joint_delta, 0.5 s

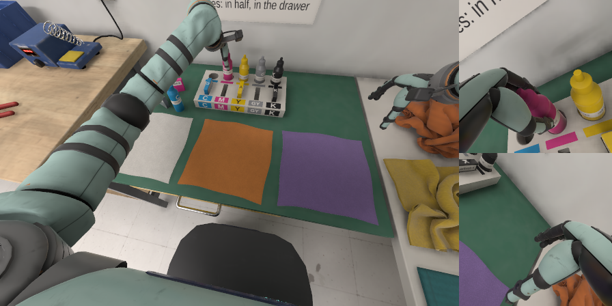R joints 123 96 -106 125 -126 65 -135, 520 -291 941, 0 0 -100, 100 0 0, 81, tips 13 -8 104, 18 86 105, 3 86 106. L joints 80 31 -33 65 63 -90 78, 740 128 892, 6 -22 -97, -98 -21 -1, 28, tips 13 -17 104, 18 -58 106, 3 -58 105. Torso joints 151. Base. Head 10 48. Camera 197 13 1240, 45 12 -89, 17 -98 -4

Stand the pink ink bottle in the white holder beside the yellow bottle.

R500500500500500500500499t500500500i500500500m500500500 L490497496497489516495486t501481496i499513497m500507498
